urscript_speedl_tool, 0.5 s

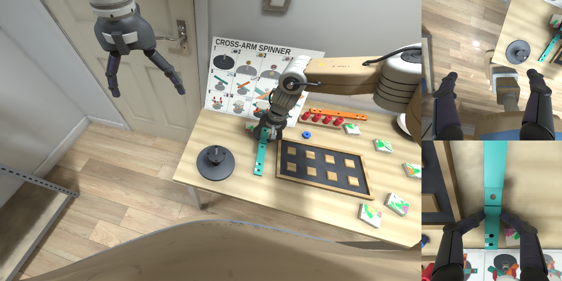R 223 568 367, 0 100 0, -95 0 30, 23, tips 0 -19 145, 0 21 146. L -143 250 294, 0 100 0, 100 0 6, 126, tips 0 75 146, 0 -74 147. Base. Camera 588, 0 84 54, 100 0 0

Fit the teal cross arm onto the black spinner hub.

speedl(in_tool([0.041, 0.046, -0.153, 0.00, 0.03, 0.17]), a=5) # right
rq_move(239) # right
set_thumb([0.000, -0.001, 0.002]) # right
set_index([0.000, 0.000, 0.000]) # right
speedl(in_tool([0.000, 0.001, 0.000, 0.00, 0.00, 0.00]), a=5) # left
rq_move(0) # left
set_thumb([0.000, 0.000, 0.000]) # left
set_index([0.000, 0.000, 0.000]) # left
set_base([0.000, 0.000, 0.000])
